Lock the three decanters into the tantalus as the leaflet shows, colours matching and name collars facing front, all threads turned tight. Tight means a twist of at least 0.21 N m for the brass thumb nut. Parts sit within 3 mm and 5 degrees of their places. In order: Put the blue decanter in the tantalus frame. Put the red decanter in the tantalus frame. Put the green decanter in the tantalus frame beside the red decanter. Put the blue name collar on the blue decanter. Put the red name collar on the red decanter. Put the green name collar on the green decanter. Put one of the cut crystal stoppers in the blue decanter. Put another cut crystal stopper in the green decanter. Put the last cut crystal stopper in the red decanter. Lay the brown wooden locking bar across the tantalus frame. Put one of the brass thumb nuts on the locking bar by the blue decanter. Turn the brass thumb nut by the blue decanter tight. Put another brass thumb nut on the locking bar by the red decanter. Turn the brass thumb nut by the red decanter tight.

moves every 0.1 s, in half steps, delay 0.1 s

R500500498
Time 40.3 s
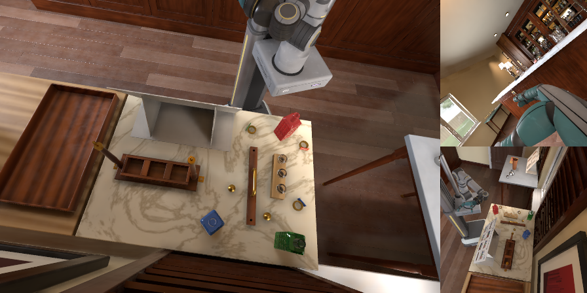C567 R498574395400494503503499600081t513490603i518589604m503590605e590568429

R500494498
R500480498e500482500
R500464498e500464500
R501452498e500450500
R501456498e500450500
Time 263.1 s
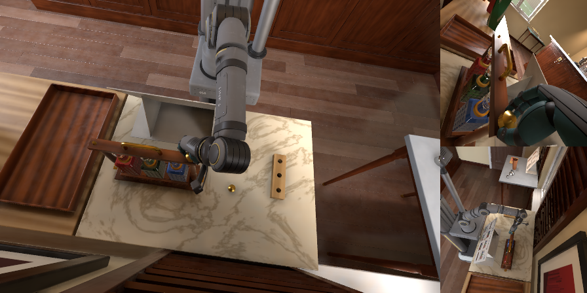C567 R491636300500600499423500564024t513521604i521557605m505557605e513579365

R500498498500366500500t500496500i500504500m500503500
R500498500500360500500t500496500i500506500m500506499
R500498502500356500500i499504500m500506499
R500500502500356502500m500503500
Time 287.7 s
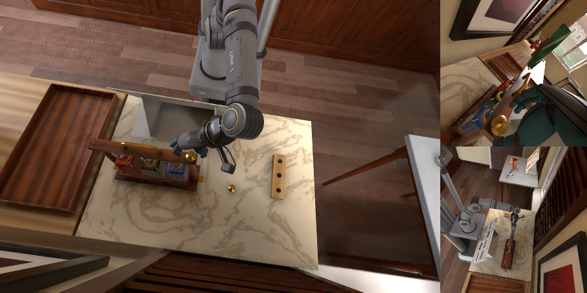C567 R491630300500600500401500514049t512508604i520570605m505570605e514570377

R502456498500494500500t500497500
R522430493500486500500
R549420487500476500500
R589434477500464500500
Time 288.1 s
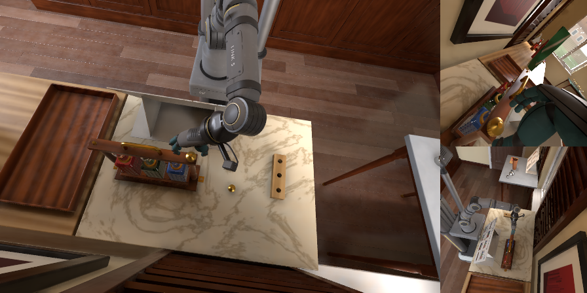C567 R492624300500600500400500510055t512506604i520573605m505573605e514569378

R623460469500456500500
R646488462500450500500
R652514460500448500500
R628558467500446500500e523512487
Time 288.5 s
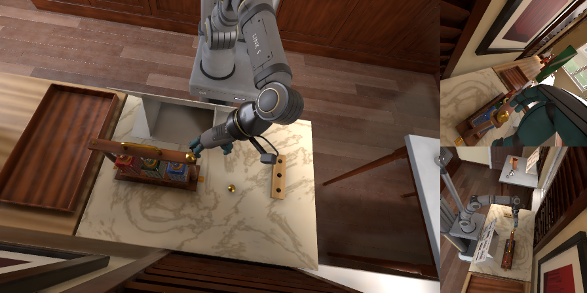C567 R514618294500600500401500483055t512505604i520573605m505573605e519570377

R595602475500446498500
R559638485500450498500
R534656492500454498500
R516666497500466498500
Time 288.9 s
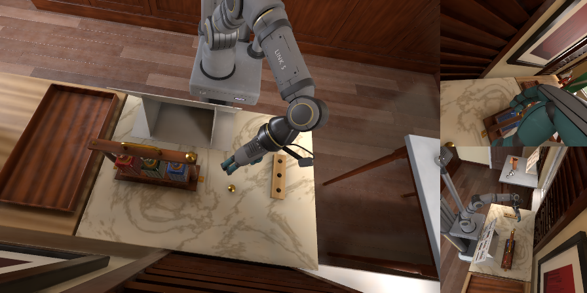C567 R526635291499600500410499457055t512505604i520573605m505573605e521572376

R506670500500476498500
R500670502
R500668502
R498656502
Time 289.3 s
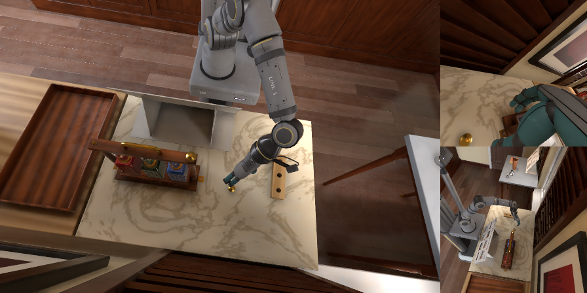C567 R528658290500600500414500448055t512505604i520573605m505573605e523577370

R498638502
R496608502
R498580500
R498548500
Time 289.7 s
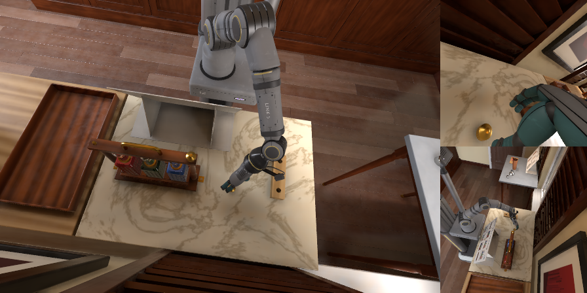C567 R528680291500600501415500448055t512505604i520573605m505573605e527584364

hold
hold
hold
hold
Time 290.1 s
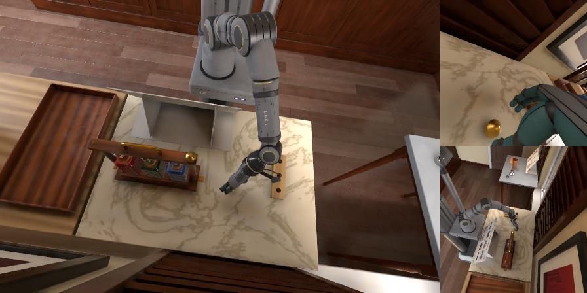C567 R528684291500600500415500448055t512505604i520573605m505573605e528586363

R498514502t500504500i500496500m500497500
R496532502498498500500t500506500i500494500m500495500
R496548502
R498554502t500505500i501495500m500495500
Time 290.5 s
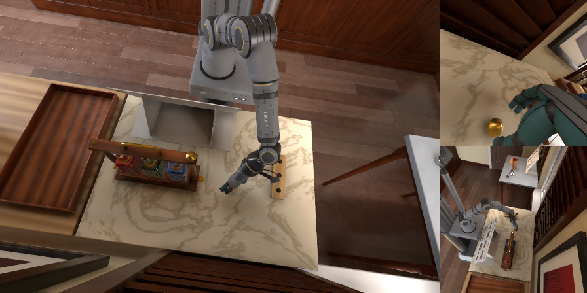C567 R527688291500600500415500447046t513510604i519568605m505569605e528588362

R498548500t500504500i501495500m500495500
R498538500t500504500i500495500m500495500
R498524500t500504500i500495500m500495500
Rt500504500i500495500m500495500
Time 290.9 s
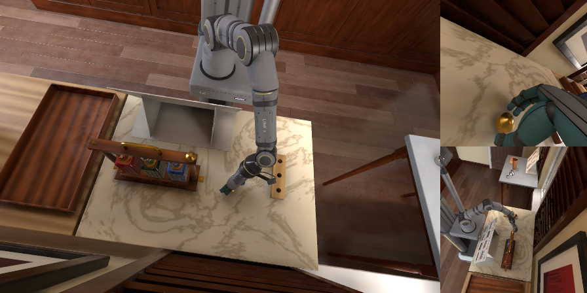C567 R527694291500600499415500447036t513514604i520562605m505563605e530592359

Rt500504500i500496500m500495500
Rt500504500i500496500m500495500
Rt500504500i500496500m500495500
Rt500504500i500496500m500495500
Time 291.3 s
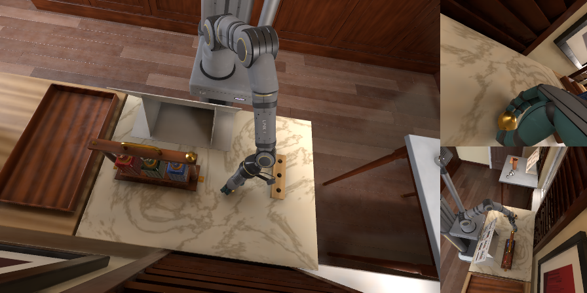C567 R527695291500600499415500447026t513519604i520557605m505557605e530592359

Rt500504500i500495500m500495500
R498498500t500501500i499500500m500499500
R498492500t500506499i499499499m500499499
R498484500t501510498i499497499m500497498
R498474500t501511497i500495499m500496498
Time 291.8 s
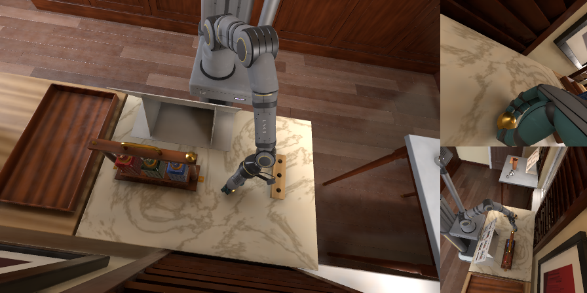C567 R527694291500600499415500447023t513521605i520556605m505556605e530592360

R498468500t501511497i500494499m500494498
R498474500
R498482500i499493498
hold
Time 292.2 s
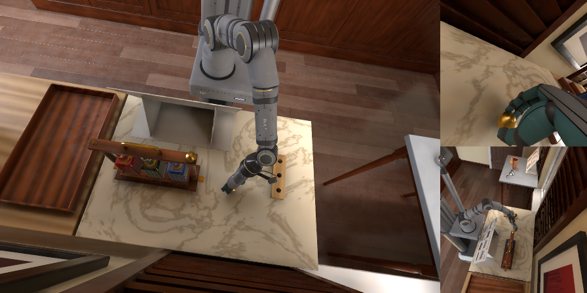C567 R527690291500600499415500447022t513521604i521556605m505555605e529589361

hold
hold
R500472500e486486505
R500442500
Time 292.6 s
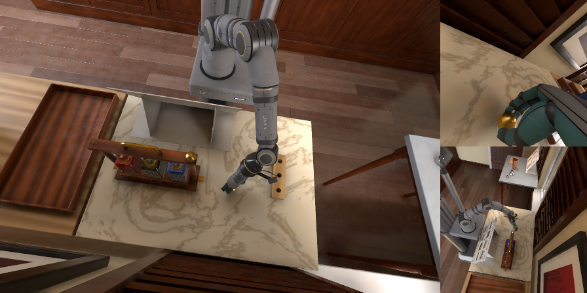C567 R527689291500600499415500447022t513521604i520555605m505555605e529589361

R498400500
R498370500
R496348500
R496336500
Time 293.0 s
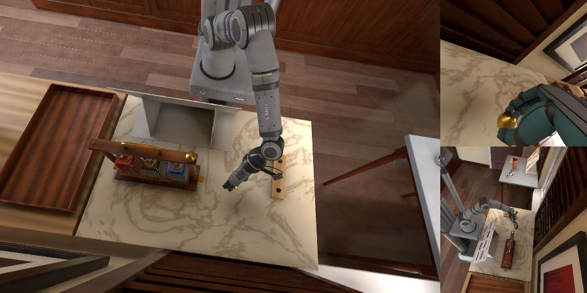C567 R527672291500600499415499447022t513521604i520555605m505555605e525580367

R494330502
R490328503
R484328503502498500500
R472330506502494500500
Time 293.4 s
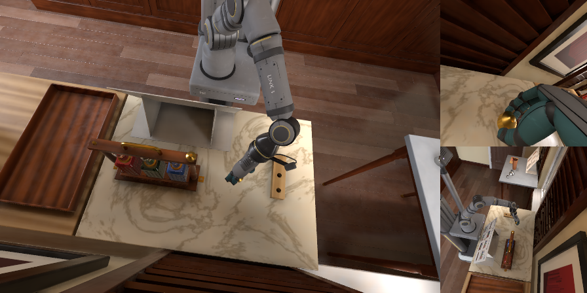C567 R526646291500600499415499447021t513521604i520555605m505555605e521571376

R450338509502486500500
R427350512500480500500
R397376518500472500500
R371406523500468500500
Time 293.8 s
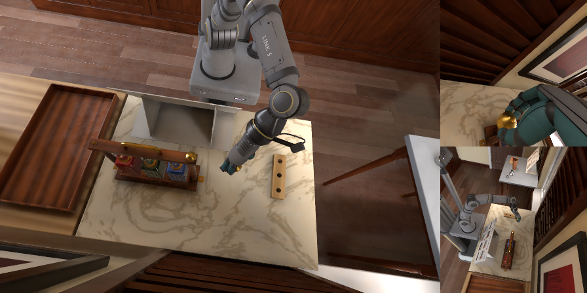C567 R515620293500600499422500438021t513521604i520555605m505555605e515565386

R349440526500464500500
R337468527500464500500
R331486527500462502500
R329494527500460502500
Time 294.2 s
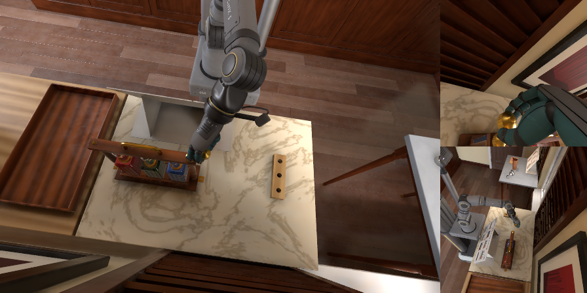C567 R493615297501600500434500425021t513521604i520555605m505555605e509561396

R327496529500458502500
R327498529500458500500
R325498530500458500500
R325498528500458502500
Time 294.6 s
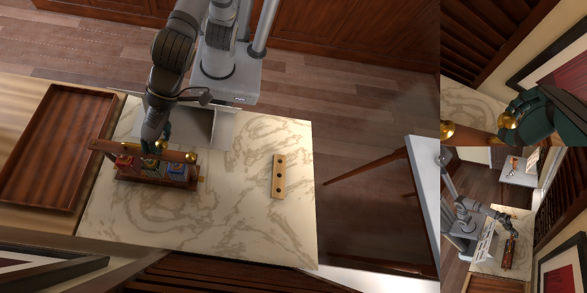C567 R467615301501600500452501412021t513521604i520555605m505555605e505561398

R327500527498460502500
R327502527498460502500
R329506527498462502500
R333516527498464502500
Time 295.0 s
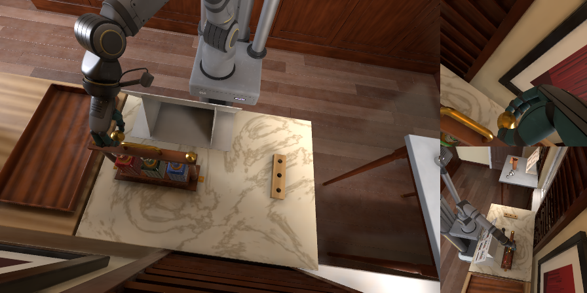C567 R440615306500600501471501404021t513521604i520555605m505555605e495565391

R361540524498470500500
R393564520498476500500
R435572512500482500500
R466566506
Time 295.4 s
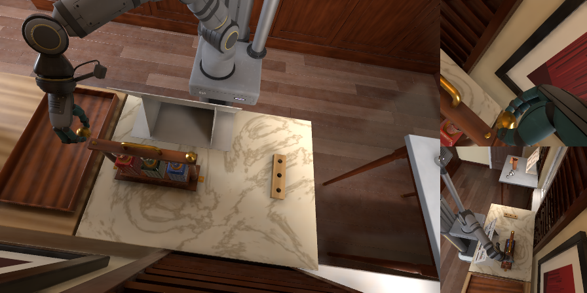C567 R421623309500600500485500401021t513521604i520555605m505555605e482572386

R488544501
hold
R500508500
hold
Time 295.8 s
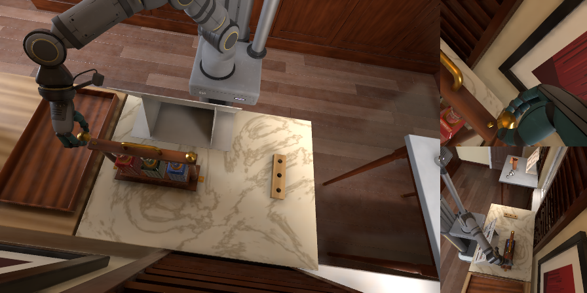C567 R420628309500600500488500401021t513521604i520555605m505555605e480574385

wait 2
R502500500
R504504500
R508508498
R510510497498500500500
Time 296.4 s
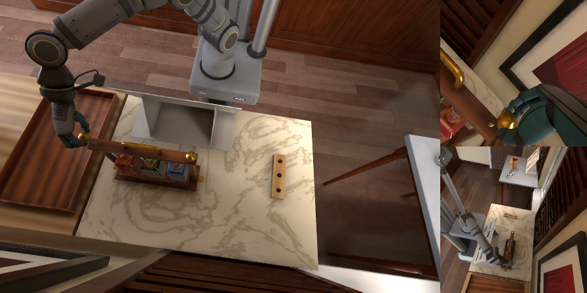C567 R420629309500600500488500401021t513521604i520555605m505555605e480573385

R510512497
R508512500
R508512500
R506512500
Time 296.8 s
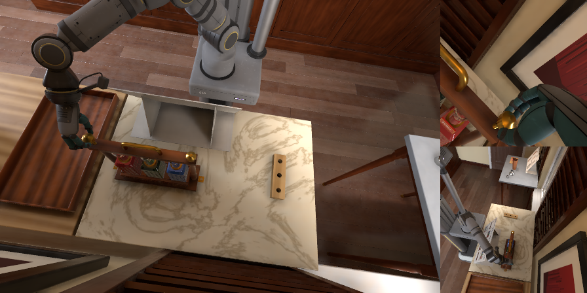C567 R422631309500600499488499401021t513521604i520555605m505555605e481573386

R504512500
R502512500
R500512500
R500512500
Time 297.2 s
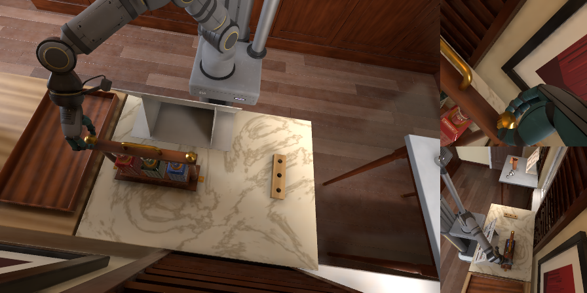C567 R422633309500600499488499401021t513521604i520555605m505555605e481573386

R498512500
R500512500
R500510498
hold
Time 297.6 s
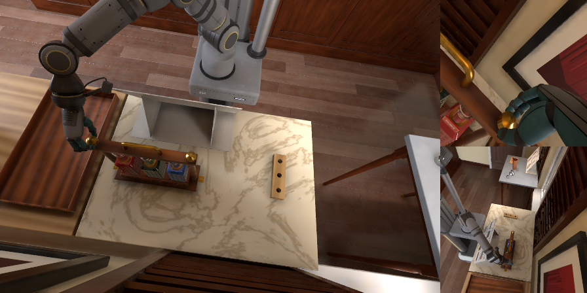C567 R422635309500600499488499401021t513521604i520555605m505555605e480573386

hold
R500498500
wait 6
R500500500502504500500
R500500500502522500500
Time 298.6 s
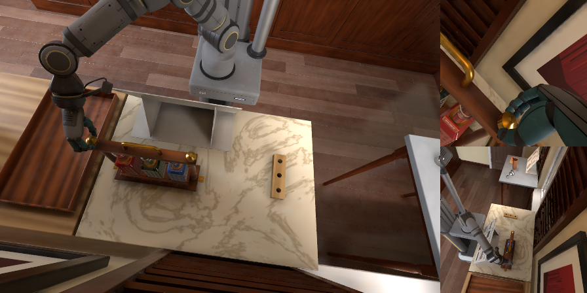C567 R422635309500600500487500401021t513521604i520555605m505555605e480573385

R500500500502548500500
R500500500500580500500
R500500500500606500500
R500500500500622500500
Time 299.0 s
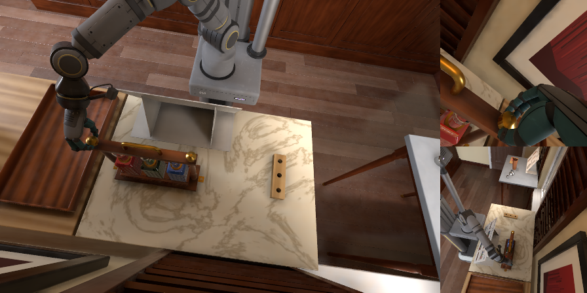C567 R422635309501600501455501411021t512521604i520555605m505555605e487570385

R500500500500628500500
R500500500500632502500
R500498500500632504500
R500498500502634506500
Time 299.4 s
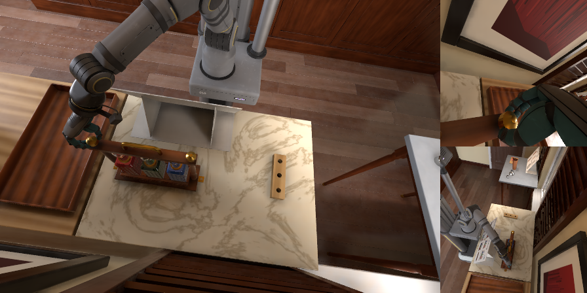C567 R422635309503600500408502460021t512521604i521555605m505555605e499572375

R500498500502634506500
R500498500502634504500
R500498500502630504500
R500500500502618502500
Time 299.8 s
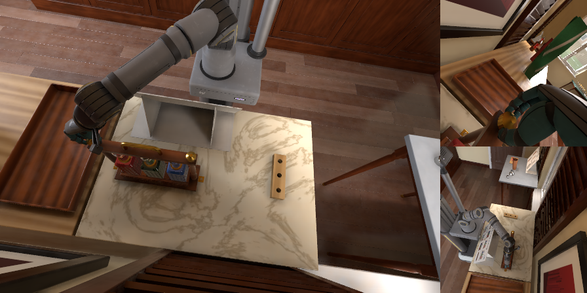C567 R422635309501600499404501529021t512521604i520554605m505555605e501585361

R502500500502598502500
R502500500502566500500t504511498i499496499
hold
hold
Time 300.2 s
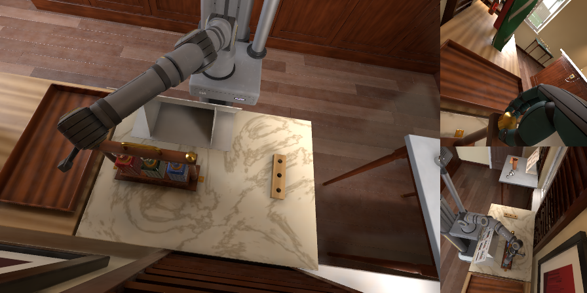C567 R422635309500600500426500567021t511521604i520554605m505555605e490598356

hold
hold
R500500500
Rt503508499i499496499m500496499
R500500500500498500500t501503500i500499500m500499500
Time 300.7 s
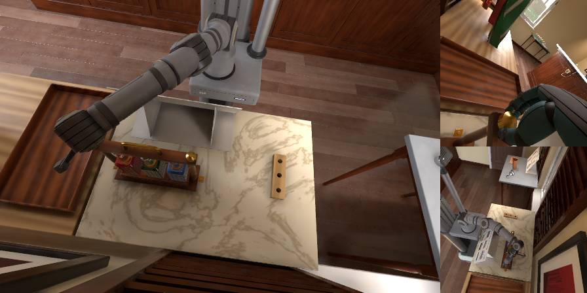C567 R422635309500600500427500568021t512521604i520555605m505555605e489599356

R502500498500492500500t500499500i500501500m500501500
R502498498500468500500t500499500i500501500m500501500
R500498498500440500500t500498500i500502500m500502500
R500498500500404500500t500498500i500502500m500502500
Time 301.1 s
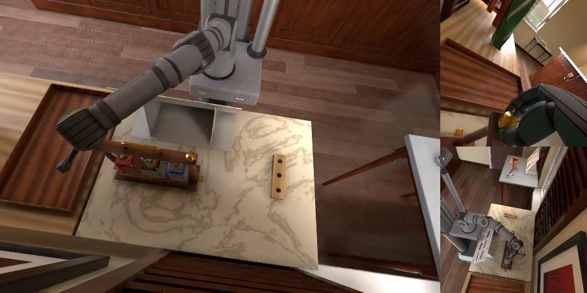C567 R422635309500600500416500554026t512519605i521557605m505558606e494594356

R502500502500378500500t500495500i500506500m500506500
R502502502500360500500
R504504502500350500500t500497500
R504504500498346500500
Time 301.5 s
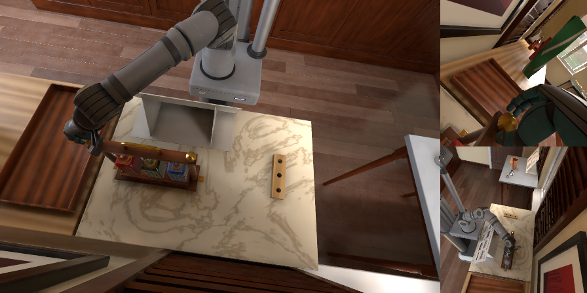C567 R422635309502600501400502494035t512515605i521562605m505563606e502577368

R502502502498346500500
R500496500496348502500t501500500
R498490500496352502500
R498488498494352502500
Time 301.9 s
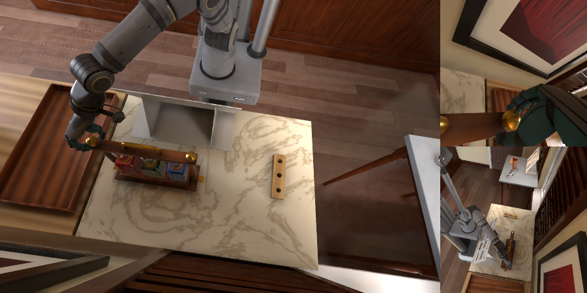C567 R423636309501600503443503418035t513515605i521563605m505564606e491570382

R498488498494350500500
R498492498494346498500
R496494498494346498500
R496496500494360498500
